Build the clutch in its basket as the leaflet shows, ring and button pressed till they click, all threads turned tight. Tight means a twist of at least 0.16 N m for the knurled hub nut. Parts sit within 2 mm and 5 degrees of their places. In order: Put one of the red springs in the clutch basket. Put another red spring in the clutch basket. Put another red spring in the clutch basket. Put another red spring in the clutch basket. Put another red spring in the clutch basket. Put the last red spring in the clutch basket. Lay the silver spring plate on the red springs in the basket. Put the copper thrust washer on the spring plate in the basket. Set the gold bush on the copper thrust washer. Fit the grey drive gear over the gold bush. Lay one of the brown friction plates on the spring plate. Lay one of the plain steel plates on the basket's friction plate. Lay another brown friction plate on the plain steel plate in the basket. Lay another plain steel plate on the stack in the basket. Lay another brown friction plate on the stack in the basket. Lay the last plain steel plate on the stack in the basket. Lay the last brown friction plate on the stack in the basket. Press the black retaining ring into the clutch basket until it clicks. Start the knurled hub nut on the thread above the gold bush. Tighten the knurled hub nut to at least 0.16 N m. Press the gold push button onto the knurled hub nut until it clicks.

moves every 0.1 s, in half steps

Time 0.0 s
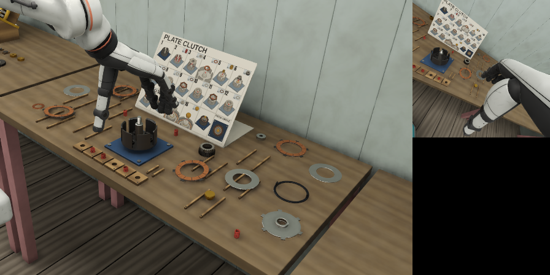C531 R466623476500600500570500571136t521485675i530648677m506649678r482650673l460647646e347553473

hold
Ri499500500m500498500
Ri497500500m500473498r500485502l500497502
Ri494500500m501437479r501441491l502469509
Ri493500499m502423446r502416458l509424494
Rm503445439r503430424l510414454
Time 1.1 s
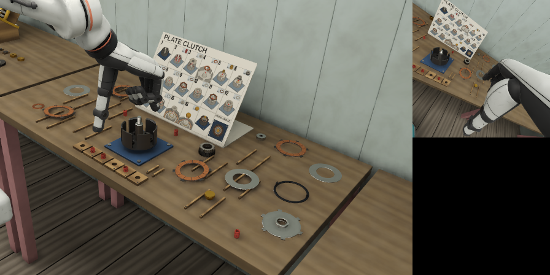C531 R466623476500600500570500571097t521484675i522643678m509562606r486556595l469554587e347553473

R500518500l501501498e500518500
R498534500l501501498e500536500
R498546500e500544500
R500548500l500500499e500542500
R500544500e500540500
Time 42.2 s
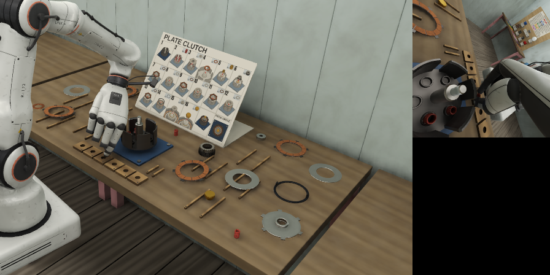C531 R439692545473596496512499401000t522551676i523583677m509562603r486557592l470556583e404577503

Ri501493498
Rt500503499i500497499m500499500r499500500
Rt500499500i500501500m500500503r500500502l500499502
Rt500498500i500501500
Rt500498500i500502500
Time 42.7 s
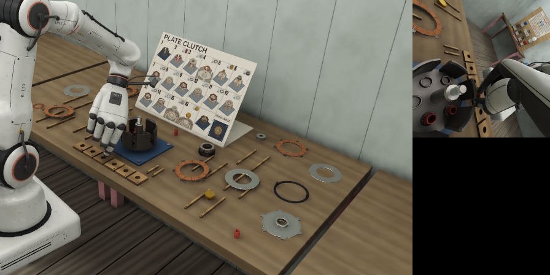C531 R439692545473596496512499401001t522551676i523584677m509561603r486557591l470556582e404577503

Rt500497500i499503500r500500501
Rt500496500i499504500
Rt500495500r500500501l500500501
Rm500500501r500500501
Rt500497501i499502501r500500502l500500502
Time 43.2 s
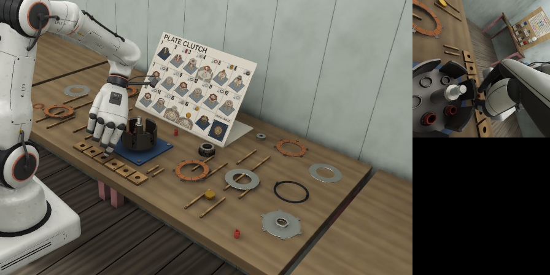C531 R439692545473596496512499401009t521545676i522588677m509562604r486557592l469556583e404577503

Rm500500501
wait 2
R500498498
R500492498
R500482498500500498500t500503500i500497500
R496474499502500484500t501505499i501495499r499500499l501500499
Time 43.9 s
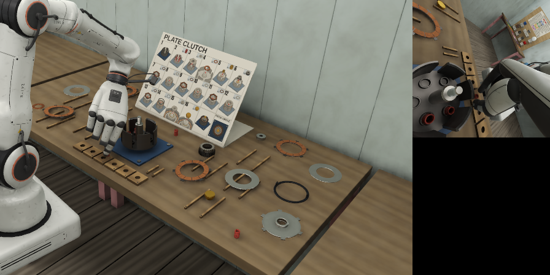C531 R439690545473596496512499401010t521544677i522589678m509562605r486557594l469556585e403577502

R492470499504500467500t500503500i500497500r499500500l501500500
R490476497505500459500
R490488497505500461500
R494496497503500475500
R500500498
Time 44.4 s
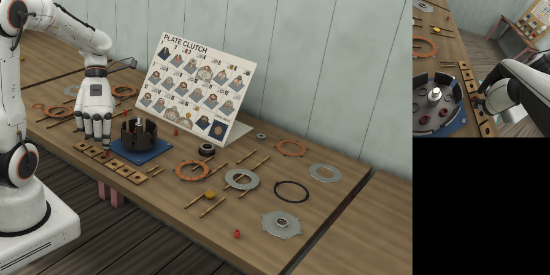C531 R438686545504600499512499401006t521547677i522586679m509562605r486557594l470556585e396574492

hold
hold
hold
R502494500499484510500
R504490499497466521500
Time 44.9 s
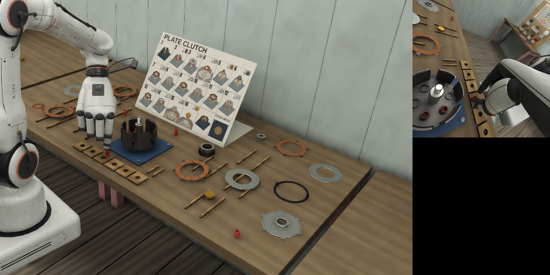C531 R438685545499600499521499402006t521547677i522586679m509562605r486557594l470556585e396574492

R506488501491452527500
R506490503488444532500
R507494505485450526500
R504500503488462518500
R500504502493480509500
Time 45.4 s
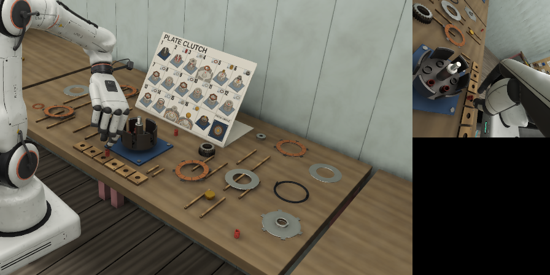C531 R439684546478596483559499420006t521547677i522586679m509562605r486557594l470556585e396574494

hold
R500500498
R500500498502500500500
hold
hold
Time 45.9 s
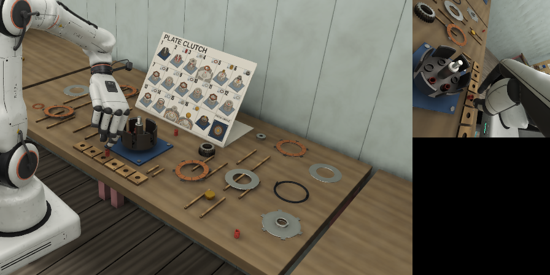C531 R438684546478596483560499420006t521547677i522586679m509562605r486557594l470556585e396574494

R502520498t500498500i500502500
R502540498
R502538498
R502520500
R502508500
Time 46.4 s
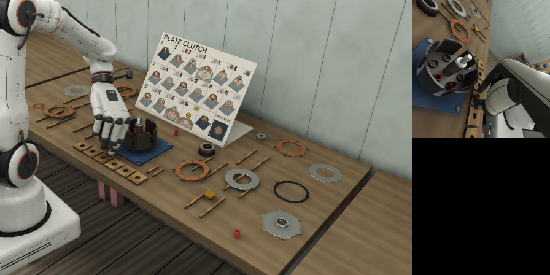C531 R439691546478596483560499420008t521545677i522587678m509562605r486557594l470556585e398575498

R502504498
hold
hold
hold
R498500498
Rt500504500i500496500
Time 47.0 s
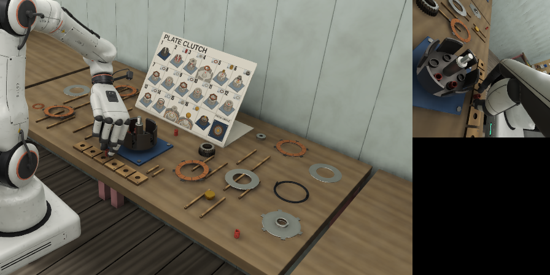C531 R439692546478596483560499420008t521545677i522587678m509562605r486557594l470556585e398575498

Rt500506500i501494500
R500498498t500506500i501494500
Rt500502499i500497499
Rt500505498i500494498m500500499r500501498l500500499
Rt500509497i501491497m500499495r500500496l501500496
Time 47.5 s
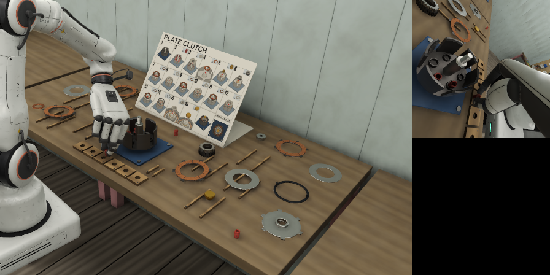C531 R439692546479596483560499420000t522550676i523581678m509562604r486557593l470556584e398575498

Rt501510497i502490497r500500496
Rm500500495r500500496l501501496
Rm500500495r500500496l501501496
Ri501491497r500501496
Rm500500496r500501496l500501497
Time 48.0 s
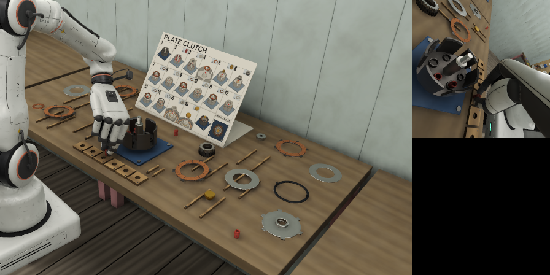C531 R439692546478596483560499420000t522551676i523581678m509562597r486557586l470557578e398575498

Rm500500496r500501496l500501497
R500496498
R500490498m500500496r500501496l500501497
R500480500
R502468502498500502500m500501497r500502498l500501498
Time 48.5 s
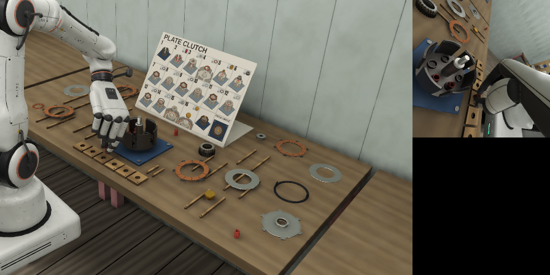C531 R438689546478596483560499420000t522551676i523581678m509562591r486558581l469559573e397575497

R511450509495494509500
R524432517492490517500m500502498r499502499l500501499
R542416531491488523500
R558420541491484525500
R569460548496476519500
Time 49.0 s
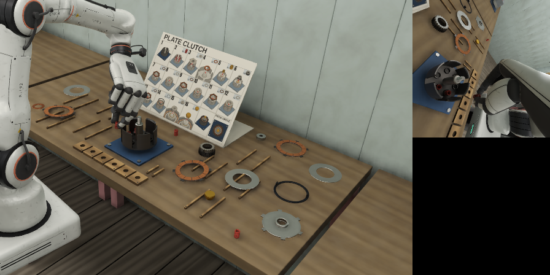C531 R449669553465590474569506427000t522551676i523581678m510564589r485560580l468560572e401576501

R568510542503472508500
R544536525504480501500
R517540510504490498500
R504528499504496498500
R502512498
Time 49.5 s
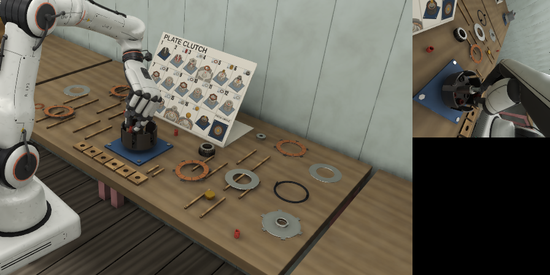C531 R456677558466589471577509437000t522551676i523581678m510564589r485560580l468560572e406579508

hold
R500498498
hold
hold
R500516498
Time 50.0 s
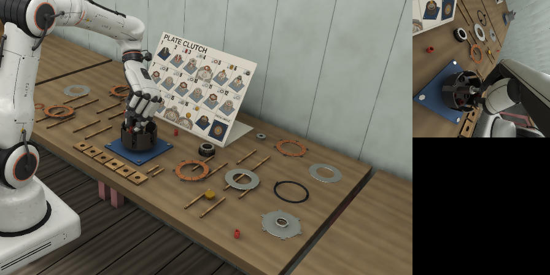C531 R457677558467590471577509437000t522551676i523581678m510564589r485560580l468560572e405578507

R500530498
R498530498
R498520498
R498512498
R500508498
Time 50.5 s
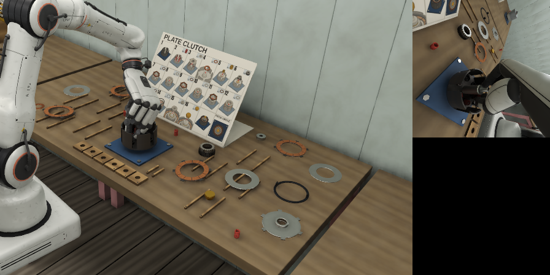C531 R456684558466590471577509437000t522551676i523581678m510564589r485560580l468560572e406579510

R502504500
R502502500
R504500499
R504500499
R504500498
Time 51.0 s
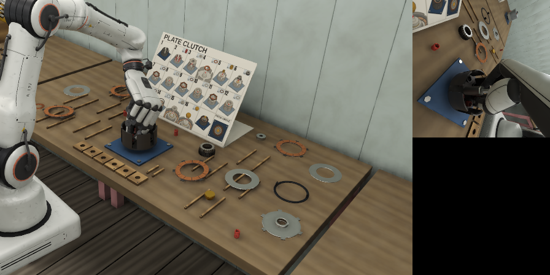C531 R457685558466590471577509437000t522551676i523581678m510564589r485560580l468560572e407580510

R503500492
R501500492
R499500496
R500502500
R500502502
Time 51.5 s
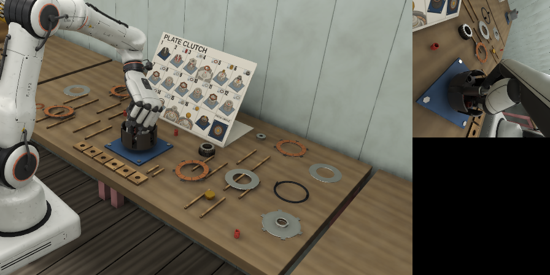C531 R457685558466590471577509437000t522551676i523581678m510564589r485560580l468560572e407580510

R498502500
hold
R498500496
hold
hold
hold
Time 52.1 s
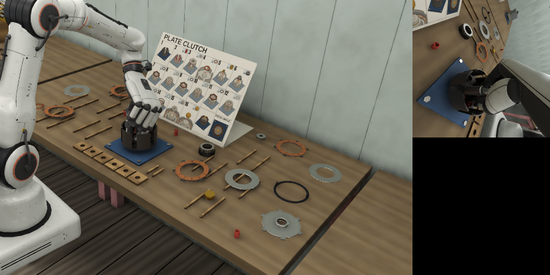C531 R457686558467590471577509437000t522551676i523581678m510564589r485560580l468560572e407580510

R498500498
R496500499500498500500t500506498i501493498
Rt500502499i500498499
Rt500499500i500501500
Rt500499500i500501500
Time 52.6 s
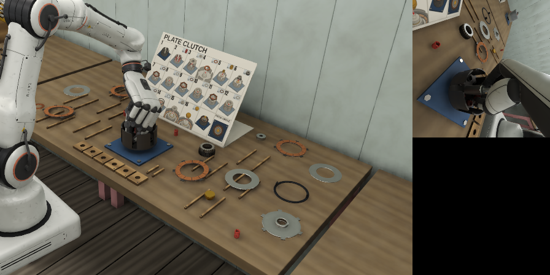C531 R456686558467590471578509438002t521550676i523582678m510564589r485560580l468560572e407580510

Rt500498500i500502500
Rt500498500i500502500
Rt500497500i499503500
Ri499504500m500500503r500499502l500499502
Rm500497506r500499505l501497504
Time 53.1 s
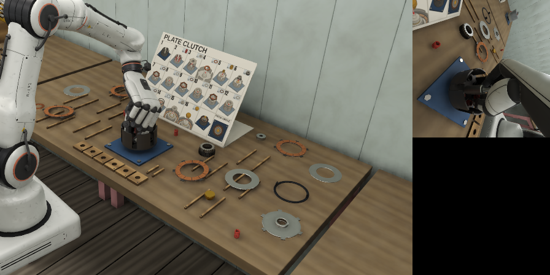C531 R456686558467590471578509438007t521547676i522585678m510564590r486560580l468559573e407580510

Rm499498511r500499505l502495505
Rl501498506
Ri500503500r500500503l501500505
Rm500500502r500500503
Ri499504501
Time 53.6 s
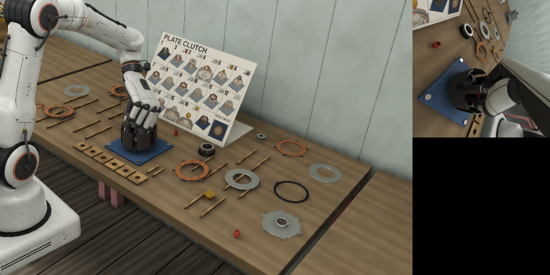C531 R456686558467590471578508438006t521546676i523585677m509562601r486559588l470556581e406580510

R501500496r500499502
Ri499504501
R501494496i499504501r500499502
R499488496500498500500
R499480496m499500500
R499474496i500501500m499500505r500499504l501499503
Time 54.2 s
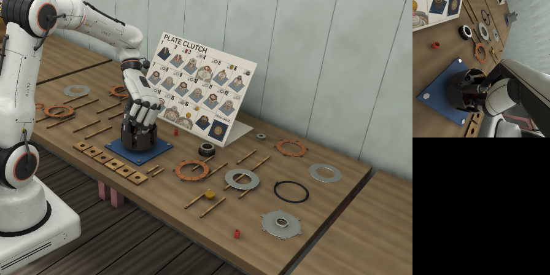C531 R456683558468590470579508439007t521546676i522588678m509562601r486558590l470556581e406579509

R502468498t500502500i501496499m499500504r500500503
R503462496t501506499i502492498m500500499r500500499l500500499
R516448480502500500500t501508498i502489497m500500495r500500496l501500496
R531442460502502498500t500498501i500502501m500500502r500500502l500500501
R554452433501502496500m499500503r500500503
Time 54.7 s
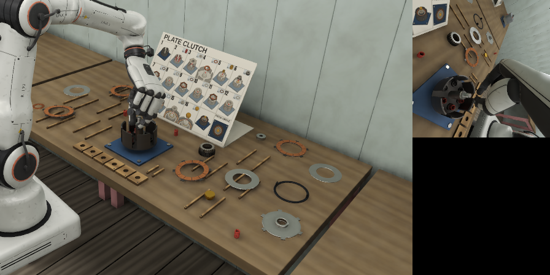C531 R461671552469591472578508438000t522550676i524582677m508561603r486557592l470555583e404577503

R573470410501500496500r500500503
R582480401501500496500m500500501r500500501
R582482399499500494500m500500501
R582488401499500492500
R582492401501500492500
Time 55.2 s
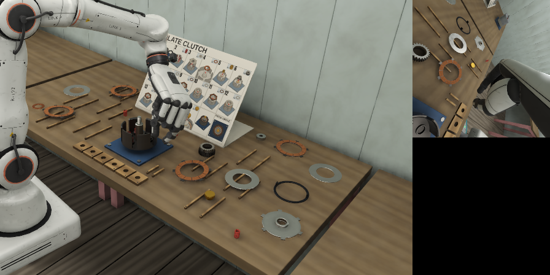C531 R483666526472592474578507438006t522547677i523586678m508562605r486557594l470556584e402574491

R584498398501500492500
R582506401499500492500
R582514401499498490500
R580520403501498490500
R580528403501500490500
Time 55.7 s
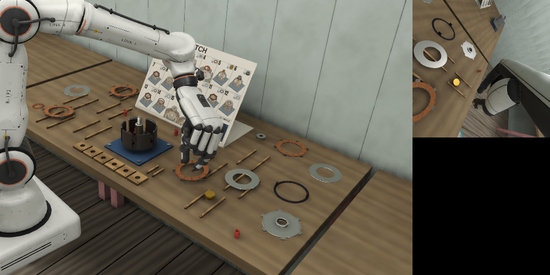C531 R504669501475594476578505438006t522547677i523586678m508562605r486557594l470556584e404574487

R579536407
R578540405499500490500
R579542407501500490500
R573540410501498490500
R570540414501498490500
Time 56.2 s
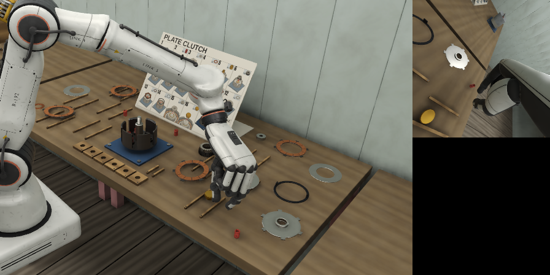C531 R527681474480595478578502438006t522547677i523586678m508562605r486557594l470556584e416577486

R556534432
R540530450499500492500i499500500
R521516477
R505506495
R500502502
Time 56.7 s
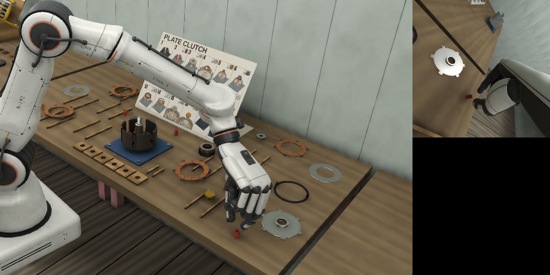C531 R535686465483596478578499438006t522547677i523586678m508562605r486557594l470556584e424579484

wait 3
R498498500
hold
hold
R498498502i501500500
hold
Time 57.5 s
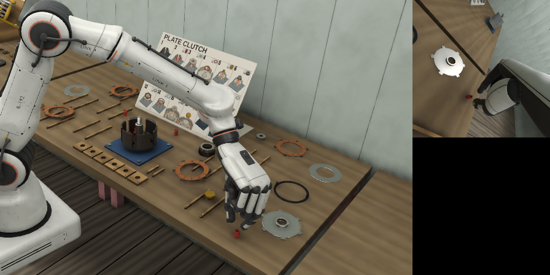C531 R535686465484596478578499438006t522547677i523586679m508562605r486557594l470556584e423579484

hold
hold
R500512502t500499500i500502500
R503526506
R503534506
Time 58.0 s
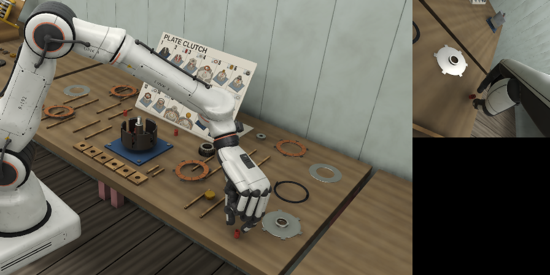C531 R535690466484596478578499438007t521546677i524587678m508562606r486557594l470556584e425580485

R500530502
R498526500
R498520500
R498512500i499500500
R498506498
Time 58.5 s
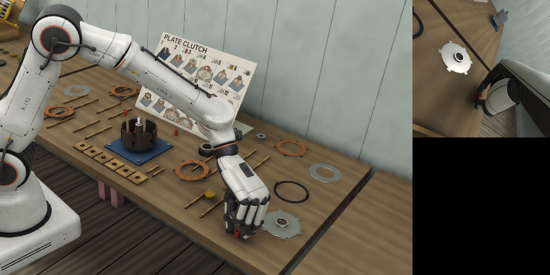C531 R535696466484596478579499438008t521546677i524587678m508562606r486557594l470556584e428581485

R498502498
Ri499501500
hold
Rt500499500i499501500
R498500500
R498494500
R498488500
R498488500i501500500
hold
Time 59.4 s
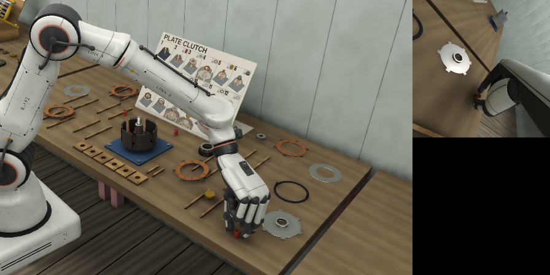C531 R535695466484596478579499438008t521545677i523587678m508562606r486557594l470556584e427581485

Rm499500500
Rt500503500i500497500
Rt500505500i500495500
Rt500505500i500495500
Rt500505500i501495500
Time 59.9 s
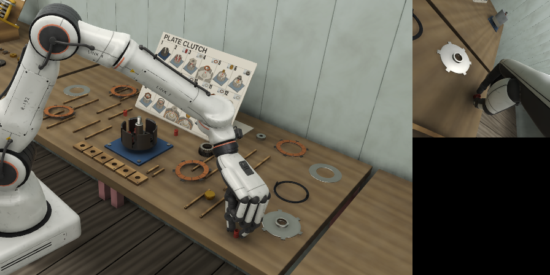C531 R535694466484596478578499438002t521549677i524583679m507562606r486557594l470556584e427581485

Rt500503499i500497499
Rt500506498i500494498m501500497r500500497l501500498
Rt500508497i500492497m501500495r500500496l501501496
Rt501508497r500500496
Rt501508498i501492497m501500495r500500496l501501496
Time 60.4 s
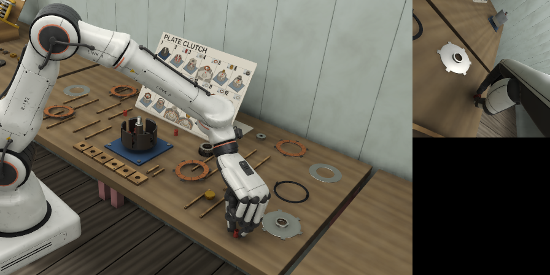C531 R535694466484596478578499438000t521551676i524581678m508562601r486557590l470556581e427581485

Ri500491497m501500496r500500496l501501497
Rt501508498m501500496r500501496l500501497
Rt501507498i500494498r500500498l500500498
Rt500502499i501498499m500500501r500500501l500500501
Rt500499500i501501500m499500502r500500502
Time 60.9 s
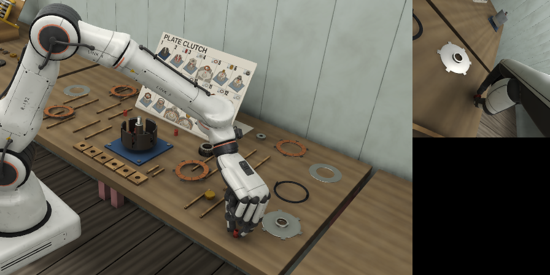C531 R535694466484596478578499438000t521550676i523581678m509562598r486557587l470557578e427581485

Rt500499500i501501500r500500502
Rt500498500i500502500
Rt500498500i500503500
Rt500495500i499506500m500500501r500500501l500499501
Rm500500503r500500503l500499503
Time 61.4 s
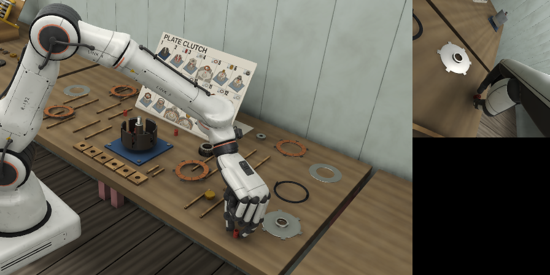C531 R535694466484596478578499438007t521546676i523586678m508563600r486557588l470557580e427581485

Ri498505500m500499504l501498504
Rt501499500m500500503r500500503l501499503
Rm500500503r499500503l500500502
Rl500500502
hold
Rr500500501
hold
R498498498t500501500i501499500
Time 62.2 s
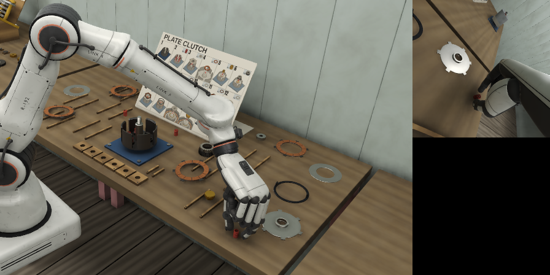C531 R535694466484596478578499438011t521544676i522590678m509562605r486557594l470555585e427581485

R496496497t500502500m499500500
R494496497t500506499i501495499m499500497r500501497l500501497
Rt500503500i500497500m499500501r500501500l501500500
Rt500503501i501492501r500500501l500500501
Rt500502501i500498501
